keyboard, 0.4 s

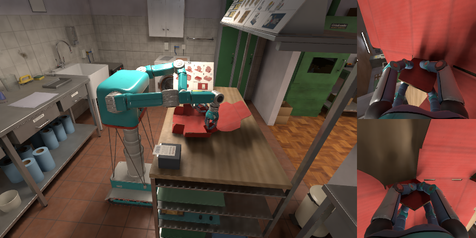R 218 631 932, -10 99 -8, -74 -2 68, 3, tips 0 -8 122, 6 0 123, 0 8 123, -7 0 122. L 228 626 1183, 87 48 -9, -41 61 -68, 22, tips 0 18 122, 17 0 122, 0 -17 123, -18 0 122. Base. Camera 688, 1 52 85, 100 -3 0

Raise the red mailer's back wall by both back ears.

R> x3 L> z28 thumb 0 1 1 index 3 0 0 middle 0 -3 1 ring -2 0 1
